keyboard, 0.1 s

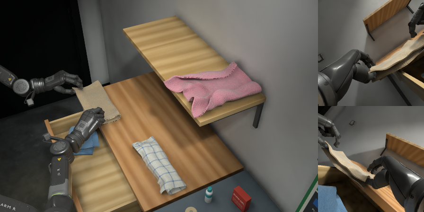R -241 961 967, 39 60 70, 29 -80 53, 20, tips 15 30 124, 24 65 126, 6 64 125, -10 40 64, -21 39 58. L -353 961 1153, 78 60 18, -59 80 -13, 19, tips 15 -30 124, 24 -64 125, 6 -64 125, -10 -41 62, -22 -39 57. Base. Camera 1771, 0 68 73, 100 1 0

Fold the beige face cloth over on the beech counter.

R> thumb 0 1 0 middle 0 -1 0 L> thumb 0 -1 0
